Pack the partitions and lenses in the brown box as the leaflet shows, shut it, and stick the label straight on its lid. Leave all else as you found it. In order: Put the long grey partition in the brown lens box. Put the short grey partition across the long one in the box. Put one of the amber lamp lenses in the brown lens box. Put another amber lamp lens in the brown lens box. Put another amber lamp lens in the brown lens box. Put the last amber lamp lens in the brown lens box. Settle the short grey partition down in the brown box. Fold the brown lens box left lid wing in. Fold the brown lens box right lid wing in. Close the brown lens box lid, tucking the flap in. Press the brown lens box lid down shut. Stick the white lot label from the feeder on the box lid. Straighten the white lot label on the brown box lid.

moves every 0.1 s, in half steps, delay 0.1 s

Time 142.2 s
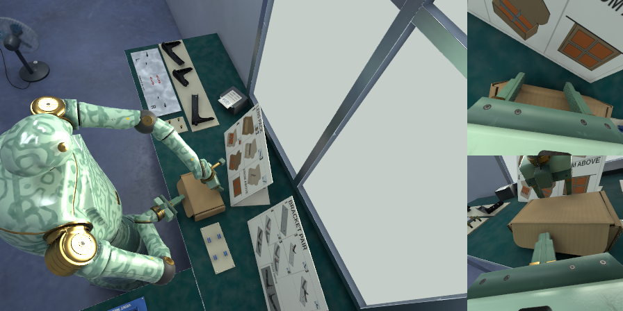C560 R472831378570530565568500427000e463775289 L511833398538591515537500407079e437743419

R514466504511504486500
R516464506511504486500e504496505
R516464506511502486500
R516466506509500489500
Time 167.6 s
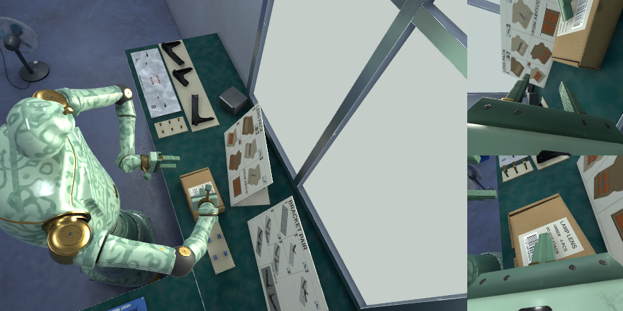C560 R492827385484564575598500520000e480745292 L463811412593530519470595494060e403758464

R501506498498500499530
hold
R500506500497500501540
R498506499499500502540
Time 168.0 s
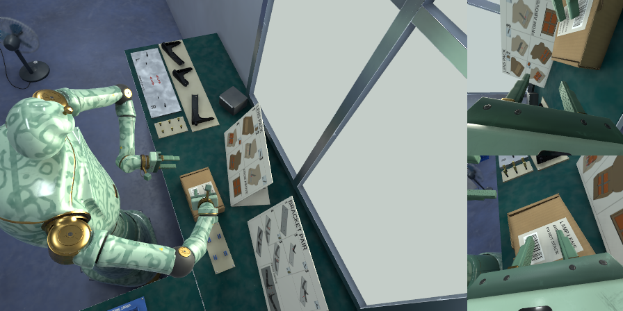C560 R492826385485564575598499520060e480745291 L463811412593530519470595494060e403758464

R499506497499500502517
R499506497
hold
L502500501
Le507496499
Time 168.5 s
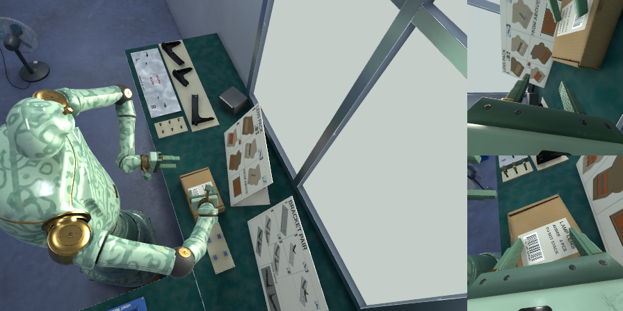C560 R492826385485564576598498520092e480745291 L463811412593530519470595494060e403758464

hold
hold
hold
R497488497
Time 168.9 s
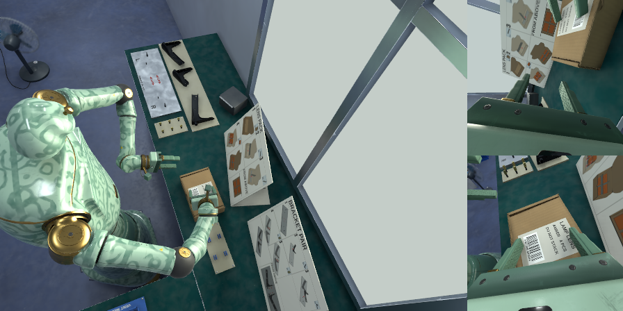C560 R492826385485564576598498520092e480745291 L463811412593530519470595494060e404757463

R499468493
R505446478
R506438461e512438464
R509434449e506436452
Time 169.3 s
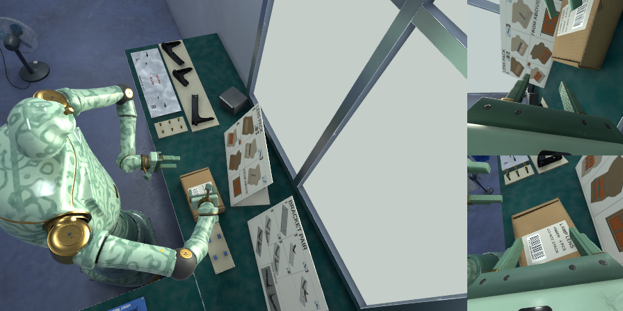C560 R493820382485564575598500520092e481739288 L463811412593531519470595494060e404758463

R511432446
R510432443
R508436447 L498500499
R506460468
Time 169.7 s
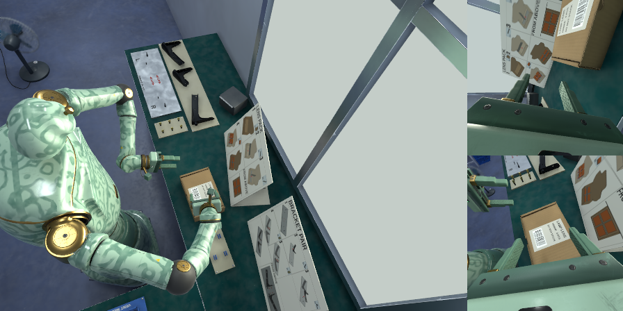C560 R495806371485564575598500520092e481726276 L463811412593530519470595494060e404758464

R501486487
hold
hold
hold
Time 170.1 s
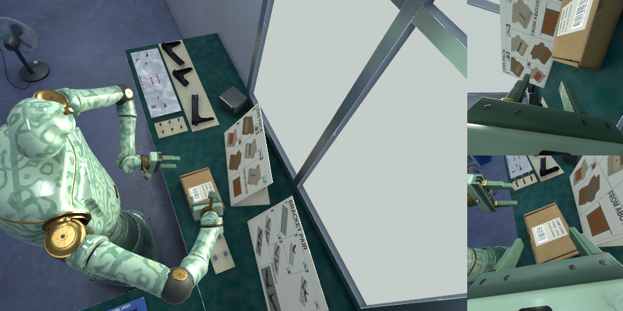C560 R496801367485564575598500520092e480722272 L463811412593530519470595494060e404758464

hold
hold
hold
hold
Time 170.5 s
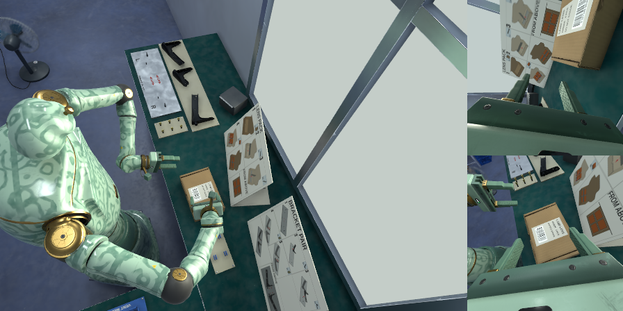C560 R496801367485564575598500520092e480723272 L463811412593530519470595494060e404758464

hold
hold
hold
hold
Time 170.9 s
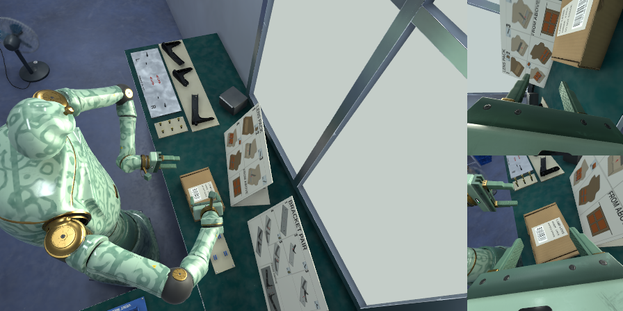C560 R496801367485564575598500520092e480723272 L463811412593530519470595494060e404758464

done
